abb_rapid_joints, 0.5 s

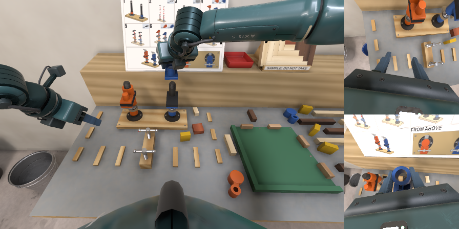R joints 113 17 -107 90 -110 57 69, 603 4 275, 69 19 -70, 26 -96 0, 42. L joints 103 78 -100 133 -104 66 38, 421 259 182, 47 -18 -87, -35 -94 0, 56. Torso joints 369. Base. Head 0 44. Camera 112 0 501, 72 0 -69, 0 -100 0
T_ROB_R: MoveAbsJ [113.5,17.5,-106.9,90.2,-109.7,57.2,68.5], vmax, fine, tool0;
T_ROB_R: g_MoveTo 42.5;
T_ROB_L: MoveAbsJ [103.3,77.9,-100.2,132.6,-103.8,65.6,38.0], vmax, fine, tool0;
T_ROB_L: g_MoveTo 55.9;
Set_torso [369.0];
Set_base [0.0,0.0,0.0];
Set_head [-0.1,43.9];

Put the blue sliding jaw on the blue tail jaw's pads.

T_ROB_R: MoveAbsJ [112.5,15.8,-107.9,98.8,-116.6,60.9,81.0], vmax, fine, tool0;
T_ROB_R: g_MoveTo 34.4;
T_ROB_L: MoveAbsJ [99.8,66.7,-99.6,137.3,-109.5,66.8,49.8], vmax, fine, tool0;
Set_base [0.0,-0.2,0.0];
